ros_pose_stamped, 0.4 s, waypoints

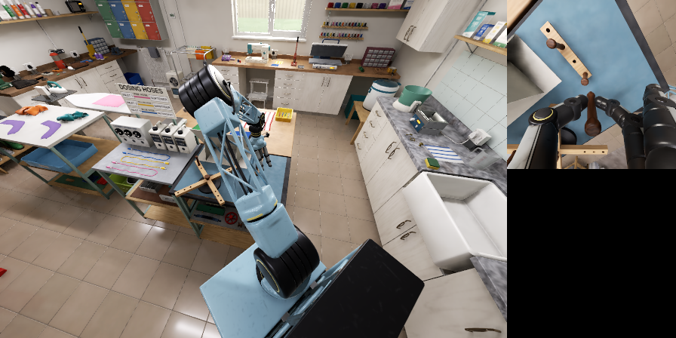R 630 -349 192, -5 0 -100, -100 4 5, 8, tips 0 -17 175, 30 102 174, 0 14 178, -30 100 175. Base. Camera 3 155 947, 54 -41 -73, -61 -79 0
pose: {position: {x: 0.6298, y: -0.3492, z: 0.1922}, orientation: {x: 0.694, y: -0.719, z: -0.019, w: 0.017}}
gripper: {position: 0.0083}
thumb: {thumb_x: 0.0000, thumb_y: -0.0172, thumb_z: 0.1751}
index: {index_x: 0.0303, index_y: 0.1017, index_z: 0.1741}
middle: {middle_x: 0.0000, middle_y: 0.0144, middle_z: 0.1776}
ring: {ring_x: -0.0303, ring_y: 0.0999, ring_z: 0.1746}
base: {forward: 0.0000, left: 0.0000, turn_left: 0.000}

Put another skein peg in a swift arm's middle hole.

pose: {position: {x: 0.6170, y: -0.1843, z: 0.1723}, orientation: {x: 0.739, y: -0.673, z: -0.014, w: 0.017}}
gripper: {position: 0.0000}
thumb: {thumb_x: 0.0000, thumb_y: -0.0075, thumb_z: 0.1711}
index: {index_x: 0.0303, index_y: 0.1081, index_z: 0.1695}
middle: {middle_x: 0.0000, middle_y: -0.0026, middle_z: 0.1703}
ring: {ring_x: -0.0303, ring_y: 0.0996, ring_z: 0.1747}
